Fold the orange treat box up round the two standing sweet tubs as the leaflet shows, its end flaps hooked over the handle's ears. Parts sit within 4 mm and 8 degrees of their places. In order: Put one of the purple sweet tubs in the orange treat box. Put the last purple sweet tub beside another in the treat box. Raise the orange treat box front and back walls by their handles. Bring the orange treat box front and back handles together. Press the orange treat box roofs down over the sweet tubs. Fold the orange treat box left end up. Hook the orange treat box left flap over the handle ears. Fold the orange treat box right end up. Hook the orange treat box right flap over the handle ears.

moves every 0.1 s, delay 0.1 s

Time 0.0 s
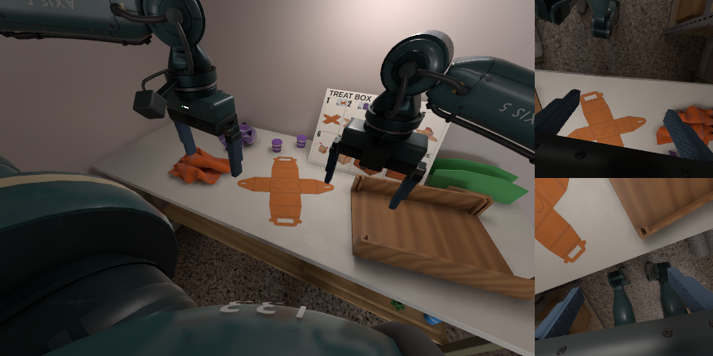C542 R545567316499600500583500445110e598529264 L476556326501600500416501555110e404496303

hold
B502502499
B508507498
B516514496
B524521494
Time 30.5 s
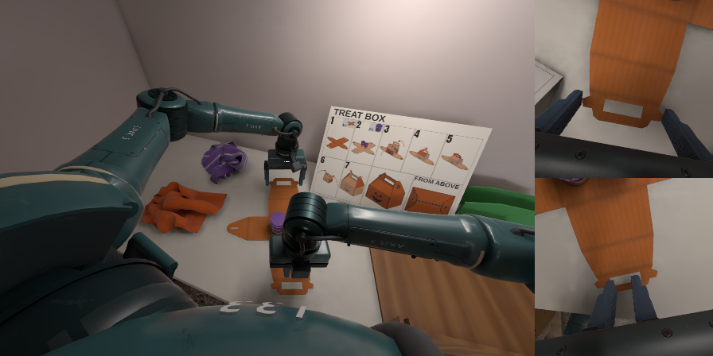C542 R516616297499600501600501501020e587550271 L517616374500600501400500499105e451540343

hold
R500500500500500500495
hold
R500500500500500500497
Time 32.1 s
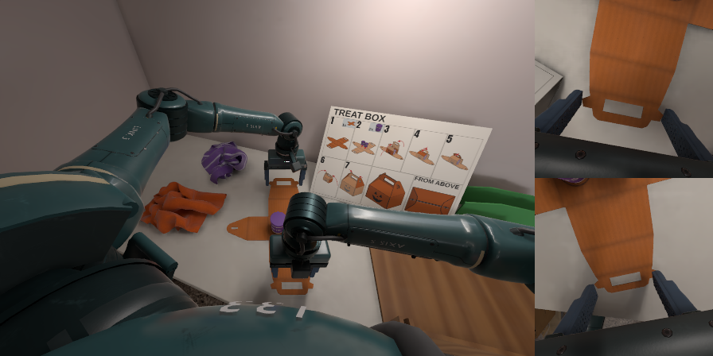C542 R516616297499600501600501501077e587550271 L517616374500600501400500499105e451540343

hold
hold
hold
R500502499
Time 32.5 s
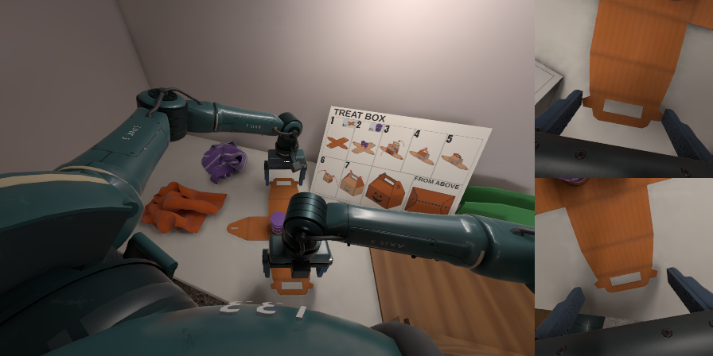C542 R516616297499600501600501501110e587550271 L517616374500600501400500499105e451540343

R500507498
R500513496
R500518495
R500519494499500499500
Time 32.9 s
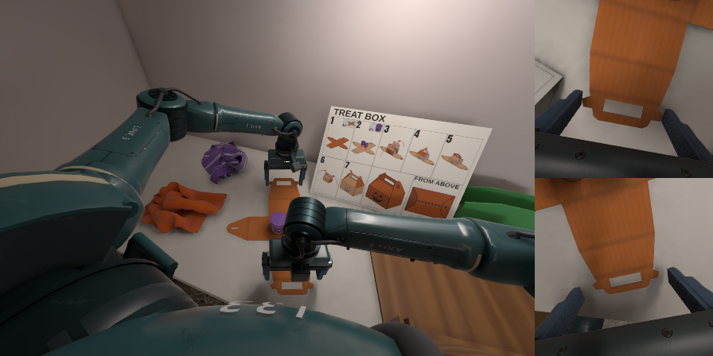C542 R516618296499600501600501500110e587552271 L517616374500600501400500499105e451540343

R500516496
R500512498500500500500
R500509500
R500507500
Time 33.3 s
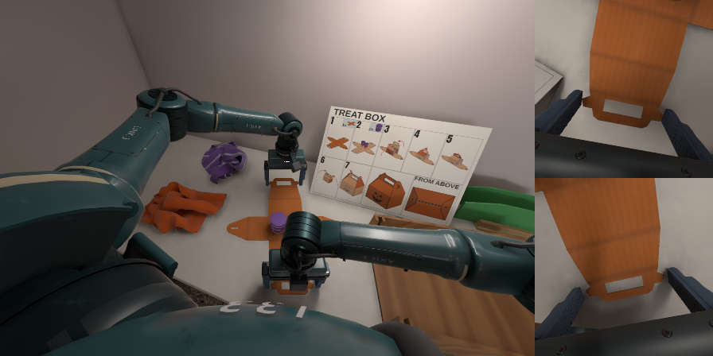C542 R516625295500600500600500500110e586555270 L517616374500600501400500499105e451540343

R500505500
hold
hold
hold
R500504500500500500495
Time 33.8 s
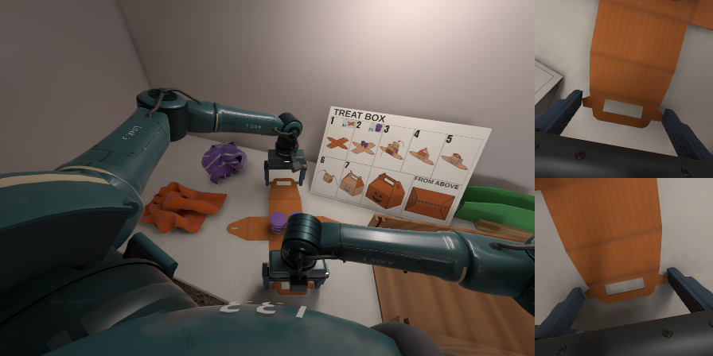C542 R516626295499600500600501500109e586556270 L517616374500600502400500499105e451540343

hold
R500504500500500500495
R500504500500500500495
hold
R500504500500500500495
hold
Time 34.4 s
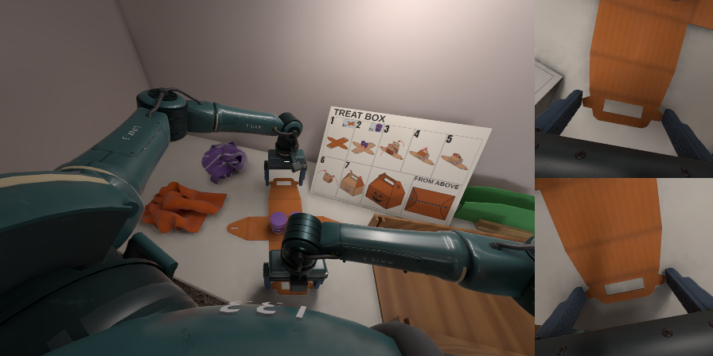C542 R516626295499600500600501500105e586556270 L517616374500600501400500499105e451540343

hold
R500502500
R500501500
R500499500
R500497500
R500495500
R500494501
R500492501
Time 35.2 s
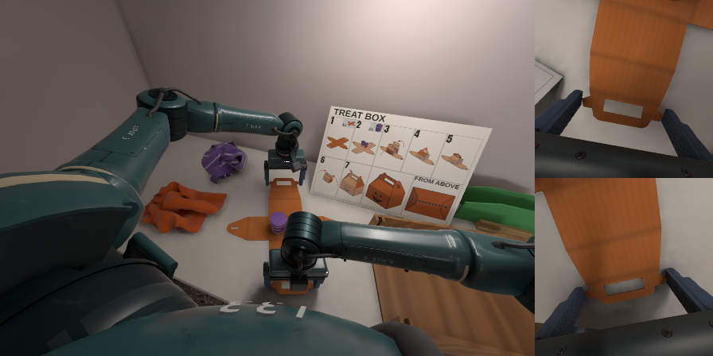C542 R516625295499600500600501500105e586555270 L517616374500600501400500499105e451540343

R500490502
R500487503
R500485504 L500499500
R499480506 L500495498
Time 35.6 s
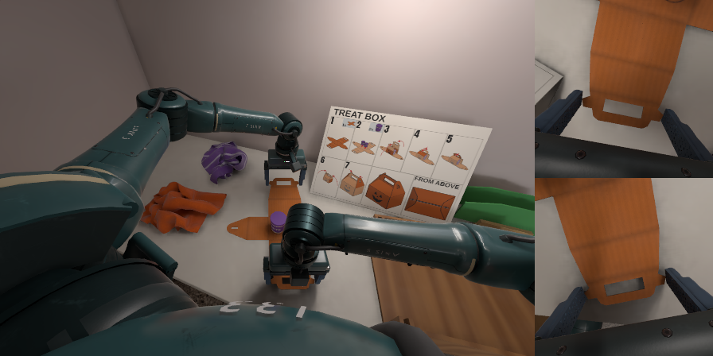C542 R516620296499600499600501500105e586553271 L517616374500600502400500499105e451540343

R499480507 L500493497
R500495502 L500502500
R500513496 L500515505
R500521494 L500521506
